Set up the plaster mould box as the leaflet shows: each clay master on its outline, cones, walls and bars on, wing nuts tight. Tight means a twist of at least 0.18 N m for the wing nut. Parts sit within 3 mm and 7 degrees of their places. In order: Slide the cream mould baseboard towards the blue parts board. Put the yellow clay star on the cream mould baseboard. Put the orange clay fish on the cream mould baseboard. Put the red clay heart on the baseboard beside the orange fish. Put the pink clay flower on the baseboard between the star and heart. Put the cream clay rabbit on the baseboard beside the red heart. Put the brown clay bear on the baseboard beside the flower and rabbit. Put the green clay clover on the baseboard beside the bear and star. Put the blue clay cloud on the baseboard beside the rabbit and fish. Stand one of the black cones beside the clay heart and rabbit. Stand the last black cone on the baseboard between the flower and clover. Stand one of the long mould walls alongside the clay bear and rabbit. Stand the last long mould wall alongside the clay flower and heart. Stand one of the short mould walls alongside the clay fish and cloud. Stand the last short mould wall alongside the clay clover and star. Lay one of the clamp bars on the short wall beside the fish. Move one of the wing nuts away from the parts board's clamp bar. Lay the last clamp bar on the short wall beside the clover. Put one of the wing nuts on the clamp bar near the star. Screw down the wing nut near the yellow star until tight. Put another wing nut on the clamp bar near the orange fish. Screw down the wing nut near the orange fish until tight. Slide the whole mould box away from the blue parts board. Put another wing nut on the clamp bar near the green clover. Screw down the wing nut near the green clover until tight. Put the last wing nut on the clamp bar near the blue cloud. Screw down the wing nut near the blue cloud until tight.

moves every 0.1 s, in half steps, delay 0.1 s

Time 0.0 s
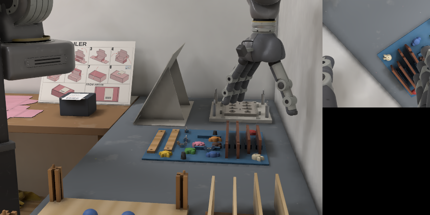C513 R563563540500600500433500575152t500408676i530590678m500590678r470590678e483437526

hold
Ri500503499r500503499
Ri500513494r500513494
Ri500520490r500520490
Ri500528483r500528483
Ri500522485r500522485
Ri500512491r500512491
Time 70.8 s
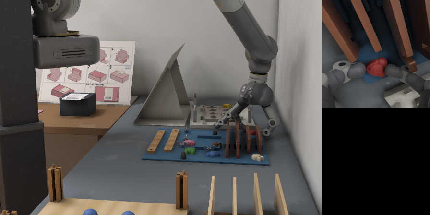C513 R575609623494600504418493557032t500470657i530617664m500525660r470620661e516471587

Ri500501499r500497502
Rt500502500
hold
hold
hold
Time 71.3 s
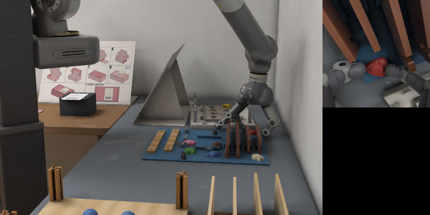C513 R575609623494600505418492557031t500470658i530614666m500525660r470617663e516471587

hold
R502490496
R503474499498502499500
R499456506498510499500
R494444519496524498500
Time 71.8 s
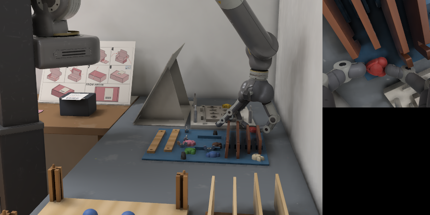C513 R576605622494600505420493559031t500471658i530613667m500525660r470612667e515469586

R491448535496550500500
R487460551496576500500
R483468560494588499500
R483468560494590499500
R482468562496592500500
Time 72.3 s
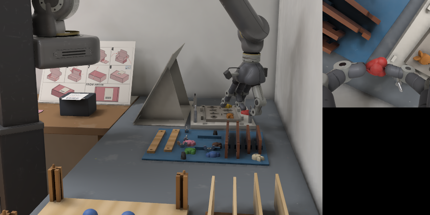C513 R572593635498600503470497595031t500471658i530613667m500525660r470612667e511457598

R482472562498594499500
R482486562498594499500
R482502562498594499500
R482518564499594497500
R483528565499594497500
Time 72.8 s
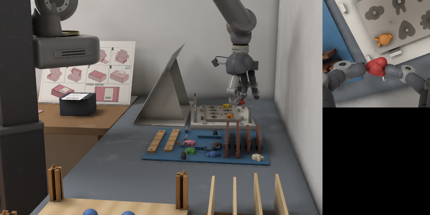C513 R567590654501600501564498577031t500471658i530613667m500525660r470612667e503451622

R482532562499594497500
R482534562500594496500
R485530557502584496500
R487524547502572496500
R490518533502552496500
